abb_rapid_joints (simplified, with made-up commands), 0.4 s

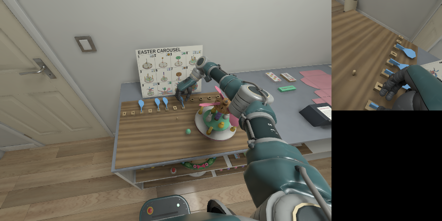R joints 73 31 -76 40 114 -88 -82, 616 -197 76, -20 0 -98, 0 100 0, 16, tips 15 31 125, 24 62 125, 7 62 125, -10 40 66, -21 39 59. Torso joints 753. Base. Camera 129 -15 618, 61 -9 -79, -15 -99 0
MoveAbsJ [72.5,30.8,-75.6,39.7,114.3,-87.6,-81.8], v10, fine, tool0;
g_MoveTo 15.9;
Set_thumb [14.9,31.2,124.5];
Set_index [23.5,62.2,125.2];
Set_middle [6.6,62.0,125.3];
Set_ring [-9.7,39.9,65.9];
Set_little [-21.5,38.6,59.2];
Set_torso [753.0];
Set_base [0.0,0.0,0.0];

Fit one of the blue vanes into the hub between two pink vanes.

MoveAbsJ [71.2,28.8,-75.3,35.9,113.8,-87.5,-84.7], v50, fine, tool0;
g_MoveTo 16.3;
Set_thumb [15.0,31.3,124.5];
Set_index [23.5,61.4,125.2];
Set_ring [-9.7,39.8,65.8];
Set_little [-21.3,38.6,59.2];
Set_base [-0.1,0.0,0.0];
